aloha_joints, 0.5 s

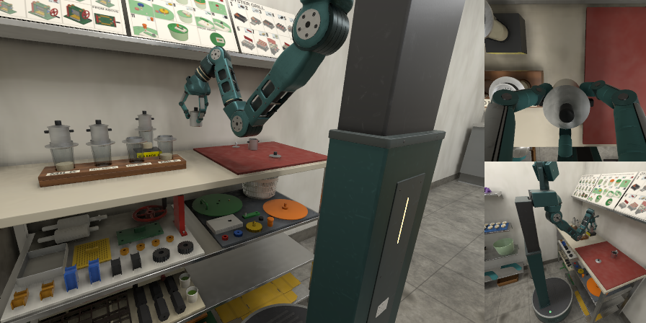R joints -10 38 115 28 -108 147, 558 126 188, 26 -1 -97, -51 -85 -13, 45, tips 0 -29 152, 27 16 152, -28 16 152. Torso joints 636. Base. Camera -342 496 266, 80 -54 -26, -55 -84 3
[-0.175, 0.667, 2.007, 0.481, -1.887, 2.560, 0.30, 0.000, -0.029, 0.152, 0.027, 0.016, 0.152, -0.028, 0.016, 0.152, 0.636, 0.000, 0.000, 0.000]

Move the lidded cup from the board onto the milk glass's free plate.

[-0.459, 0.681, 1.904, 0.261, -1.751, 2.660, 0.21, 0.000, -0.017, 0.148, 0.013, 0.008, 0.147, -0.015, 0.009, 0.148, 0.636, 0.000, 0.000, 0.000]
